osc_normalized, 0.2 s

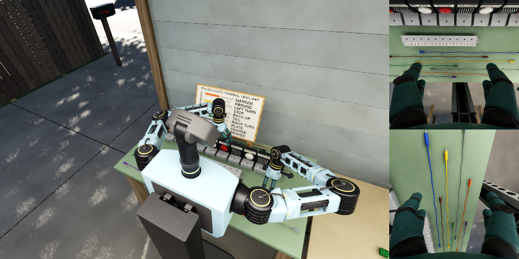R 381 -231 197, -21 7 -98, -98 -5 20, 112, tips 19 -66 131, 19 66 131, -19 66 131, -19 -66 131. L 465 84 336, 0 0 -100, 0 -100 0, 112, tips 19 66 131, 19 -66 131, -19 -66 131, -19 66 131. Base. Camera -294 -269 1154, 62 42 -66, 49 -87 -9

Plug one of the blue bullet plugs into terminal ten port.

[0.138, -0.321, 0.100, -0.400, -0.129, 0.011, -1.00, 0.000, 0.000, 0.000, 0.000, 0.000, 0.000, 0.000, 0.000, 0.000, 0.000, 0.000, 0.000, 0.000, 0.000, 0.000, 0.000, 0.000, 0.000, -1.00, 0.000, 0.000, 0.000, 0.000, 0.000, 0.000, 0.000, 0.000, 0.000, 0.000, 0.000, 0.000, 0.000, 0.000, 0.000]
